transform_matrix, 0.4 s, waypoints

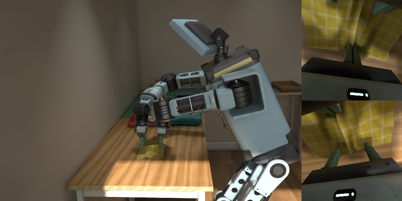R 530 -97 813, 1 -1 -100, 1 100 -1, 73. L 430 -111 802, 12 0 -99, 0 -100 0, 2. Base. Camera 263 1467 1430, 13 -97 -22, -99 -12 -6
right matrix: -1.000 0.008 0.013 0.530 0.008 1.000 -0.008 -0.097 -0.013 -0.008 -1.000 0.813; gripper: 0.073
left matrix: 0.992 -0.003 0.123 0.430 -0.003 -1.000 0.000 -0.111 0.123 0.000 -0.992 0.802; gripper: 0.002
base: 0.000 0.000 0.000

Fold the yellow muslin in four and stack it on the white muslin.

right matrix: -1.000 0.009 0.013 0.529 0.009 1.000 -0.008 -0.110 -0.013 -0.007 -1.000 0.812; gripper: 0.042
left matrix: 0.992 -0.003 0.123 0.430 -0.003 -1.000 0.001 -0.111 0.123 -0.001 -0.992 0.801; gripper: 0.000
